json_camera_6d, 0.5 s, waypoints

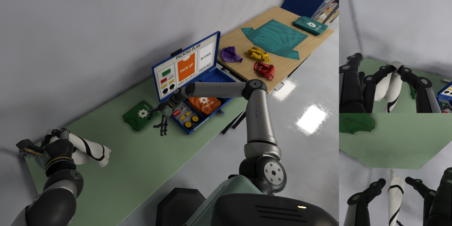R -100 53 907, -69 67 27, 61 74 -28, 42, tips 0 -31 145, 23 101 130, 0 29 147, -23 101 131. L -388 74 503, -63 -41 66, 69 -68 24, 0, tips 0 10 145, 23 -78 145, 0 -7 146, -23 -78 145. Base. Camera 1053, 3 -52 -85
{"right": {"position": [-0.100, 0.053, 0.907], "rotation": [0.392, 0.030, 0.919, 0.606, 0.744, -0.283], "gripper": 0.042, "thumb": [0.000, -0.031, 0.145], "index": [0.023, 0.101, 0.130], "middle": [0.000, 0.029, 0.147], "ring": [-0.023, 0.101, 0.131]}, "left": {"position": [-0.388, 0.074, 0.503], "rotation": [-0.347, -0.611, -0.712, 0.693, -0.678, 0.245], "gripper": 0.000, "thumb": [0.000, 0.010, 0.145], "index": [0.023, -0.078, 0.145], "middle": [0.000, -0.007, 0.146], "ring": [-0.023, -0.078, 0.145]}, "base": [0.000, 0.000, 0.000]}

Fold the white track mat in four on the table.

{"right": {"position": [-0.174, 0.116, 0.899], "rotation": [0.394, 0.018, 0.919, 0.604, 0.749, -0.273], "gripper": 0.046, "thumb": [0.000, -0.033, 0.145], "index": [0.023, 0.103, 0.129], "middle": [0.000, 0.032, 0.147], "ring": [-0.023, 0.102, 0.129]}, "left": {"position": [-0.389, 0.074, 0.504], "rotation": [-0.347, -0.611, -0.712, 0.693, -0.678, 0.244], "gripper": 0.000, "thumb": [0.000, 0.003, 0.142], "index": [0.023, -0.078, 0.145], "middle": [0.000, 0.002, 0.142], "ring": [-0.023, -0.078, 0.145]}, "base": [0.000, 0.000, 0.000]}
